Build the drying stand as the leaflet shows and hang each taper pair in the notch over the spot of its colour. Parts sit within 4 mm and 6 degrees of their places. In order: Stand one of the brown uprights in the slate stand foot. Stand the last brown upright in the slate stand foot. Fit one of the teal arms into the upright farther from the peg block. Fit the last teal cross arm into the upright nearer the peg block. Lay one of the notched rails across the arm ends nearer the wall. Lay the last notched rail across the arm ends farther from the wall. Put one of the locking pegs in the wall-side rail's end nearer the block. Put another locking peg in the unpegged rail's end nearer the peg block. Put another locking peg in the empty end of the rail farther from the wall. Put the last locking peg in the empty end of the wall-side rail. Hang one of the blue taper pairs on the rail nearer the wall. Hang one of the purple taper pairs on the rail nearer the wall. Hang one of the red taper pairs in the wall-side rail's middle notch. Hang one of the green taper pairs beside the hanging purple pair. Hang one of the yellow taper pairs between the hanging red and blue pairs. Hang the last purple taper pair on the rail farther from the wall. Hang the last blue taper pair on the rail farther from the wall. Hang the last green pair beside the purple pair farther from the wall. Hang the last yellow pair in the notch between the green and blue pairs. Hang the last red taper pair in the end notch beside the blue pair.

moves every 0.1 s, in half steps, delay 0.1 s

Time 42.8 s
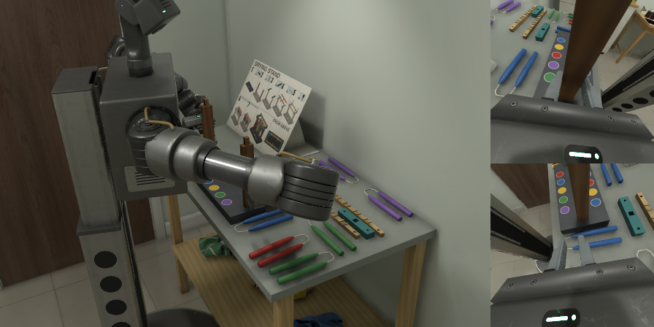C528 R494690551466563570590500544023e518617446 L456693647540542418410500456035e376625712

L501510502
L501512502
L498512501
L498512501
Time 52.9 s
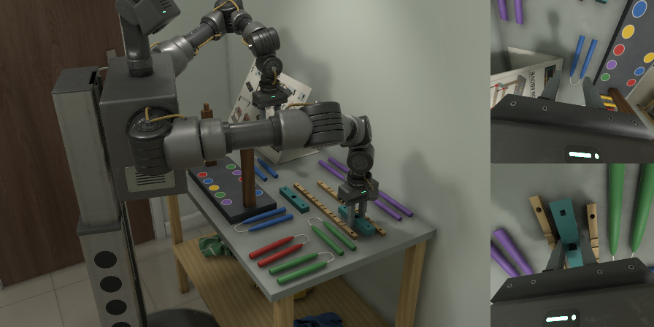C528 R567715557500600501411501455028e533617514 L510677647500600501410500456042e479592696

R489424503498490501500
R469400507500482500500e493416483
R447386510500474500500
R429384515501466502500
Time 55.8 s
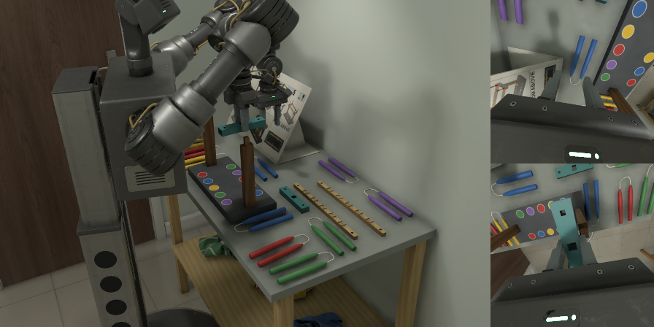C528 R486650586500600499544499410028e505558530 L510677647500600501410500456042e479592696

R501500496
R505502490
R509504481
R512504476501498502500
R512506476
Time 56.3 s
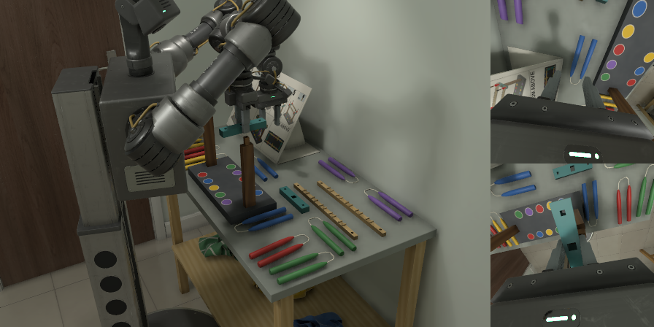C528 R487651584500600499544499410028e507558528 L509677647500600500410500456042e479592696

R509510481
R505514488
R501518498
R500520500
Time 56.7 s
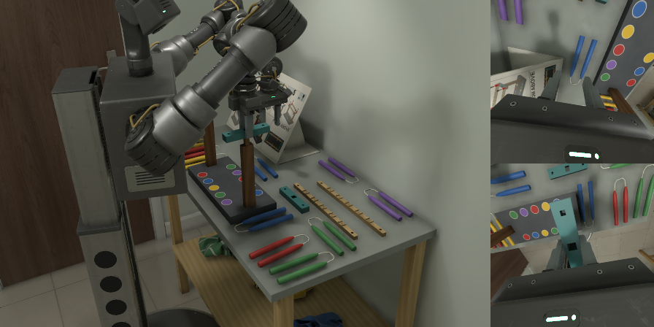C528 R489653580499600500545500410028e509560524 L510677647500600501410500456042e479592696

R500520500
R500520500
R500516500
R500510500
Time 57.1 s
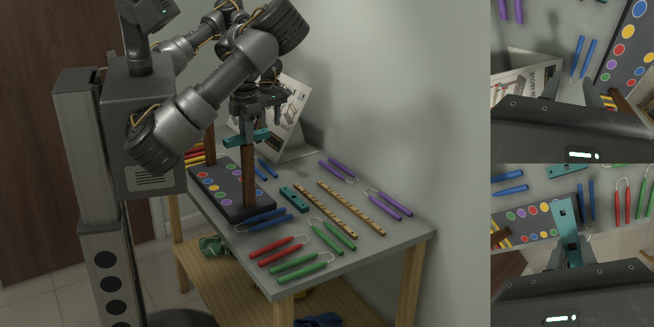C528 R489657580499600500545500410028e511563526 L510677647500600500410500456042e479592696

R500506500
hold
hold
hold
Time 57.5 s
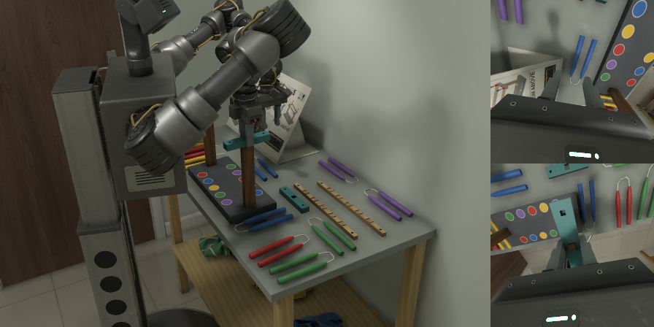C528 R489659580499600500545500410028e512564527 L510677647500600500410500456042e479592696

R499500498500500500515
hold
hold
hold
hold
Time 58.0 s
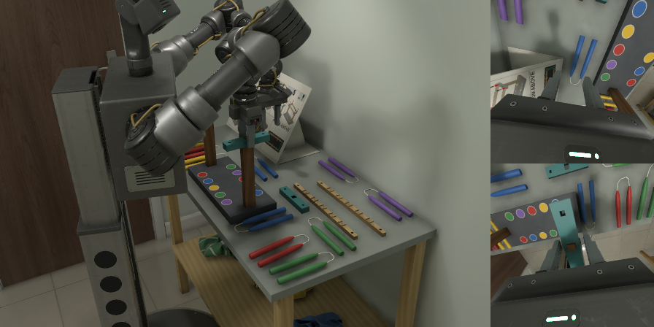C528 R489659580499600500545500411043e512564527 L510677647500600500410500456042e479592696

hold
R498494501
R498488501 L501500496e503488491
R500476500 L508502479e516476476
R501464498 L519504459e531470457
R506454492500508500500 L531510430e553474432
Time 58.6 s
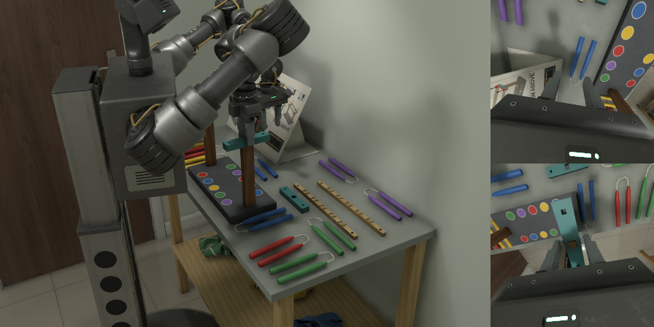C528 R489656580499600500545500411043e511562526 L510678646500600500410500456042e480589694

R514452485500520500500 L542516402e572490412
R533454465500536500500 L546524382e582508398
R552462445500550500486e504480424 L544532376e579522393
R565478432500558500500 L538544376e571534389
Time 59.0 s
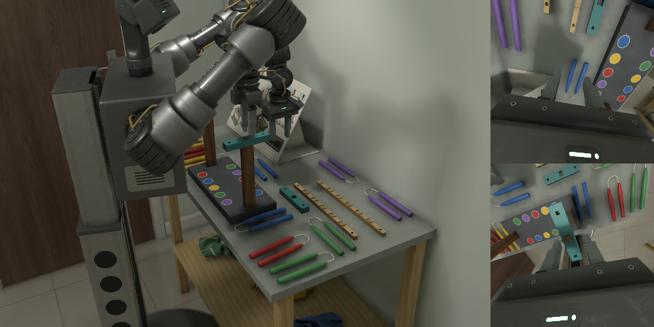C528 R493646576500600500531500405043e509557518 L518681626500600501410500456042e494587676

R569496429500562500500 L527554381e560544394
R568512427500564500500 L517566397e549552406
R567524430500564500500 L511570419e537556422
R565532431499564498500 L505564448e524548447
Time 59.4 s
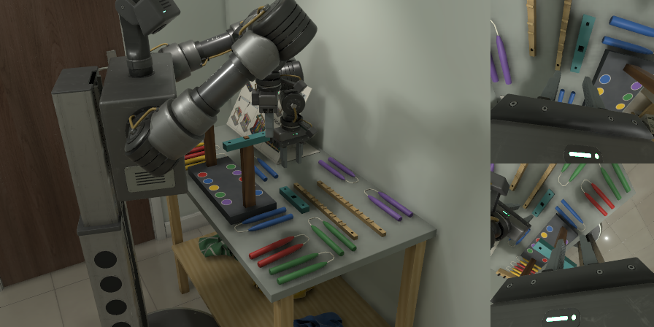C528 R507644561499600501485500401029e512558500 L524693600500600501410500456042e508596652

R563538431498564499500 L500554473
R563544431498562501500 L499540490
R563548431500560500500 L500528500
R564552427499562498500 L501518502
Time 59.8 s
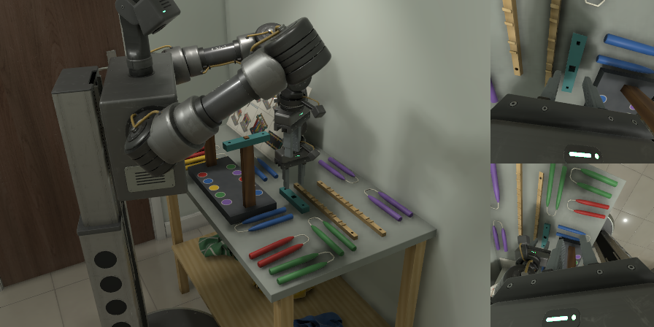C528 R521653545499600500440500420029e517566485 L525705593500600501410500456042e512605643

R563554425499560498500 L500512500
R565556424499558498500e508544443
R566558422499556498500e505544446
R566558422500554500500e504548449
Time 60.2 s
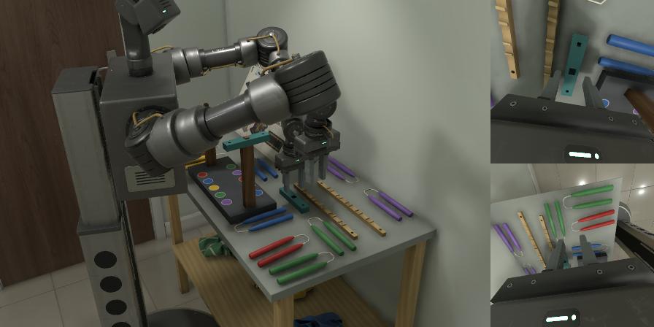C528 R535665529500600501411500455029e520577472 L525708593500600501410500456042e512608643

R568560419500552500500
R570560414499548498500
R572558414499544498500
R564550422499534498500
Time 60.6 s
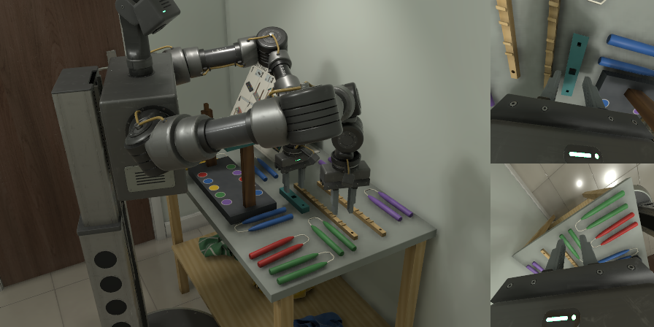C528 R550678510500600501400500492029e520588460 L525708593500600501410500456042e512607643

R554538438499524498500
R539522457499514498500
R526512474499508498500e502506501
R515506487
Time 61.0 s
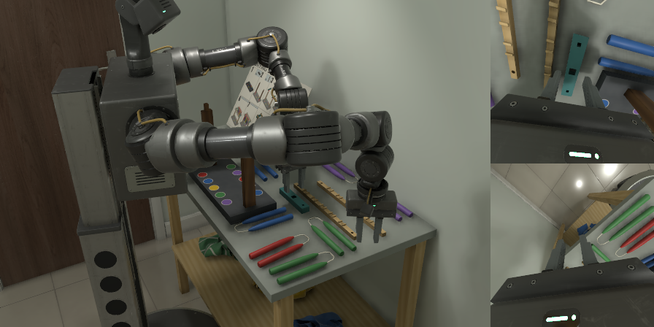C528 R561687496500600500401500513029e520596456 L525708593500600501410500456042e512607643

R507502494
R504500499500500500500
hold
hold
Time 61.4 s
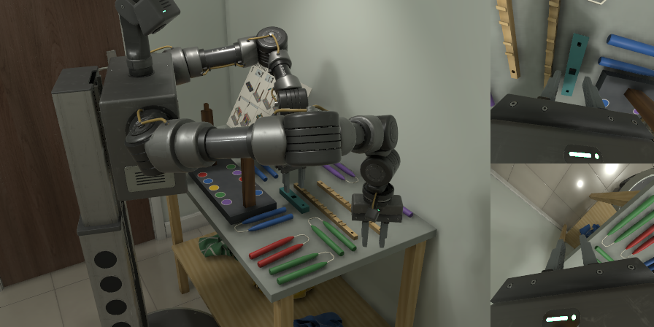C528 R563688494500600500401500515029e520596456 L525708593500600501410500456042e512607643

hold
hold
L498506501
L498516501
L500528500498500501500
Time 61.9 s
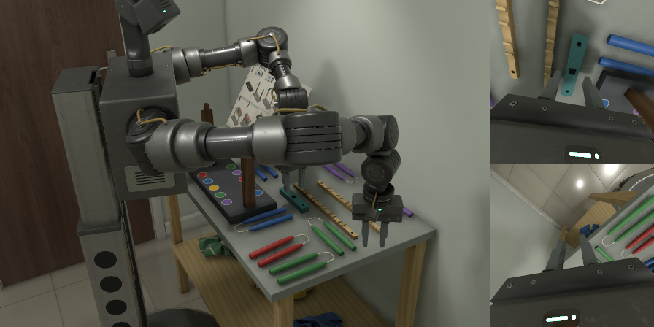C528 R563688494500600500401500515029e520596456 L525708593500600501410500456042e512608643

L500538500
L498540501
L500534500
L500524500
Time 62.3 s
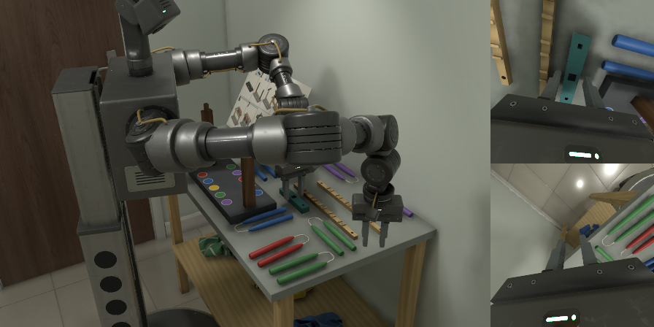C528 R563688494500600500401500515029e520596456 L525716593500600500410500456042e512614643

L500514500
hold
hold
L500498500500498500460
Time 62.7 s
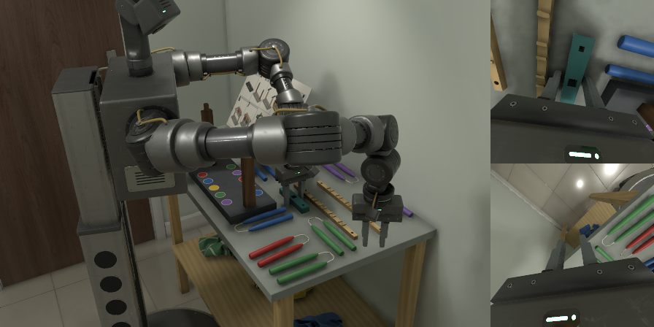C528 R563688494500600500401500515029e520596456 L525719593500600500410500456042e513617643

L500500500500498500460
L500500500500500500460
L498500501500500500462
hold
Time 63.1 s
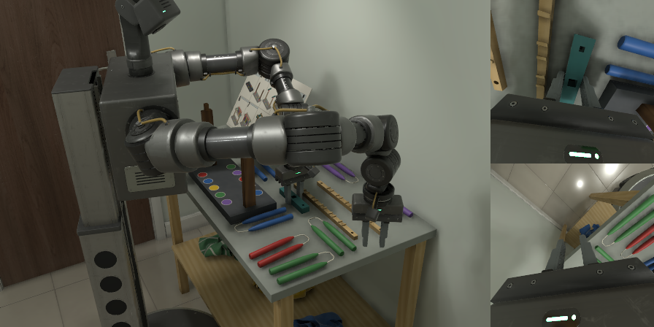C528 R563688494500600500401500515029e520596456 L525719593500600500410500456028e513617643

hold
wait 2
L500494500
L500486500
L500474500
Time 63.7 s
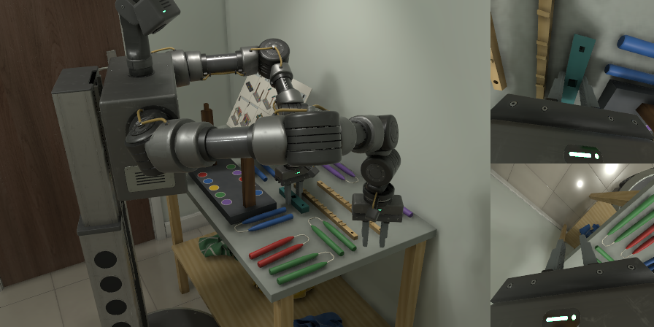C528 R563688494500600500401500515029e520596456 L525719593500600500410500455028e513616643

L500464500
L501446502500496500500
L501428504500488500500
L505406509500474500500
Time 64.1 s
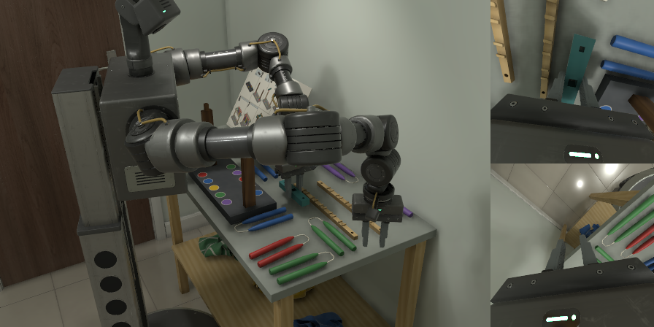C528 R563688494500600500401500515029e520596456 L525711593500600500411500454028e512611644

L506390515500462500500
L502384520501452502500e476420526
L494388521501444502500e471418523
L484392517500440500500e464410519
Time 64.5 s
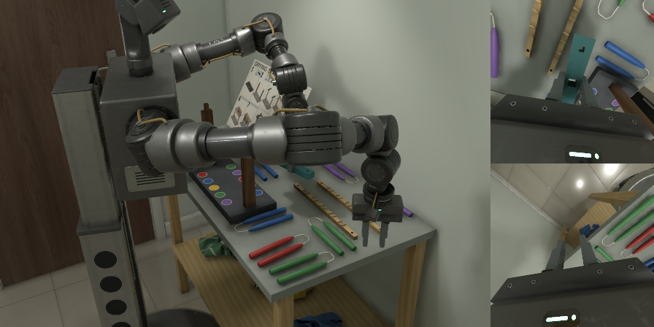C528 R563688494500600500401500515029e520596456 L526688596500600499426500432028e508595650

L475394514500440500500e460412518
L463394509500442500500e452408512
L454392506501446502500e447408510
L449384498501458502500e444414508
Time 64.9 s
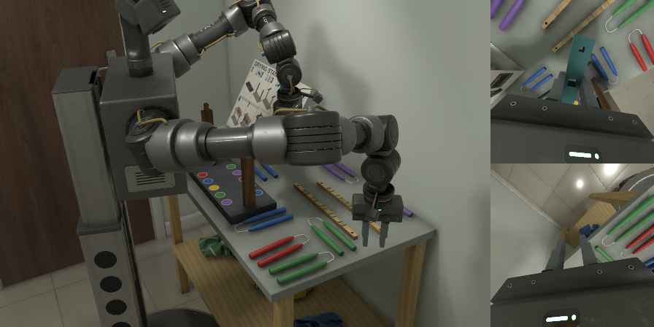C528 R563688494500600500401500515029e520596456 L521665599501600499463500407028e499576654

L450382494501470502500e435412501
L461394495e433418493
L474412495501496502500e445438491
L484436496e463460494
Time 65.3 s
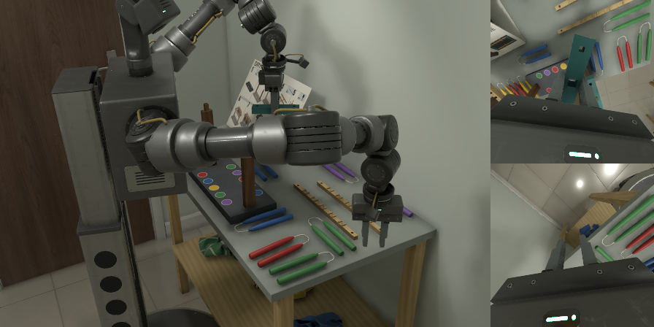C528 R563688494500600500401500515029e520596456 L511641599501600500486500401028e486557655

R500500500 L493460498
L498478501
L499490502
L498496501
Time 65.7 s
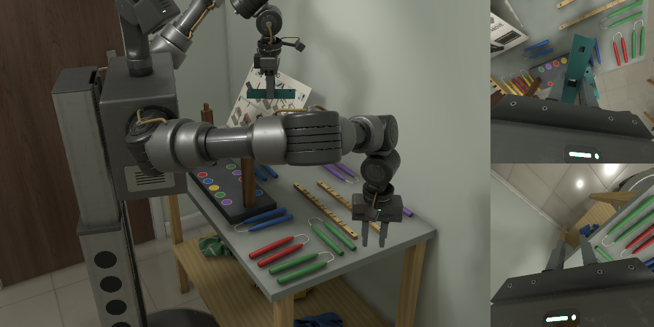C528 R563688494500600500401500515029e520596456 L508630598500600500486500401028e480551655

hold
hold
hold
B499500504
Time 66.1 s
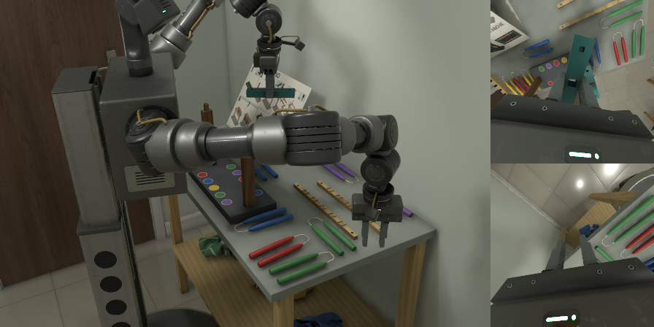C528 R563688494500600500401500515029e520596456 L508630598500600500486500401028e479550655

B497500515
B495500530
R499498504 L497498505 B492500545
B489499556
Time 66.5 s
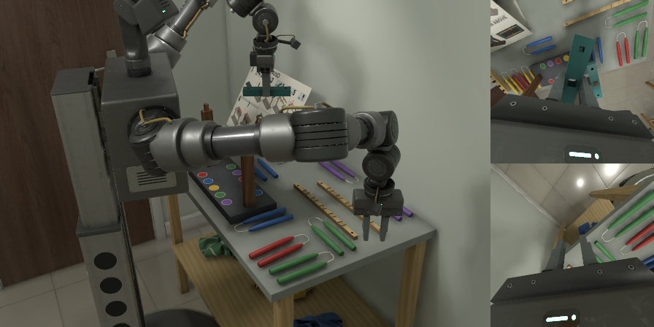C528 R566688502500600501400500509029e524596461 L504630603500600500492500400028e474550657

R498498507 L497500505 B488499565
B487499569
B487499570
B488499565
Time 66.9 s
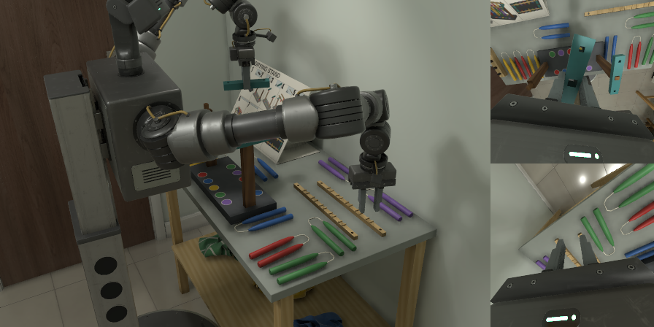C528 R569688534500600500401500488029e536596483 L488630621500600500512500401028e449550666

B489499558
B491500548
R501500498 B493500534
B496500519
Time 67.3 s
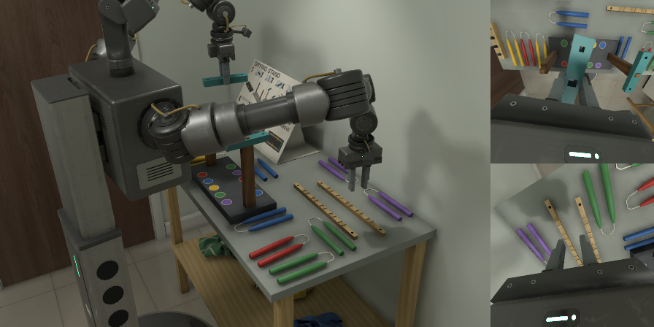C528 R567688559500600500404500472029e543596505 L473630631500600500528500404028e425551670

R503500495 B499500511
R503500495 L503500497 B501500518
R500502500 B500500534
B500500545
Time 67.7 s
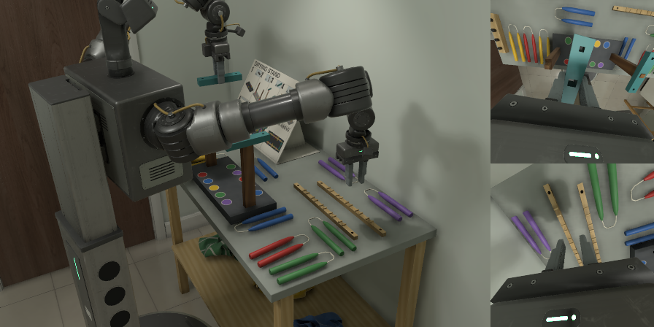C528 R567688567500600501406500467029e545596512 L469630634500600500533500406028e418550671

B500500545
R497496503 B500500533
B500500514
R506502492 L506498492
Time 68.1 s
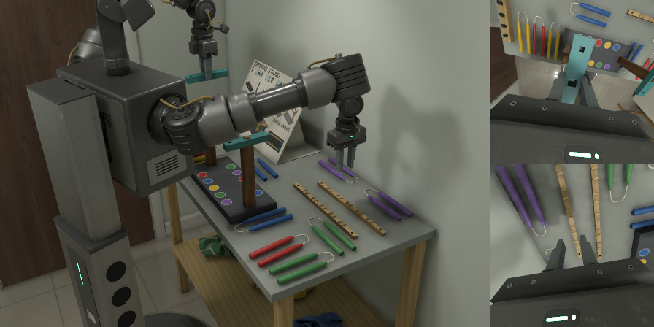C528 R563687588500600500410500456029e549596531 L458630643500600499544499410028e404551672

hold
R501500498
hold
hold
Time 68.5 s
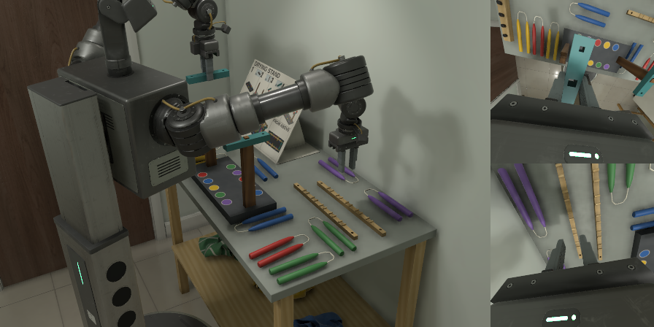C528 R564688586500600500410500456029e550596531 L460630641500600500544500410028e404550672

hold
hold
hold
hold
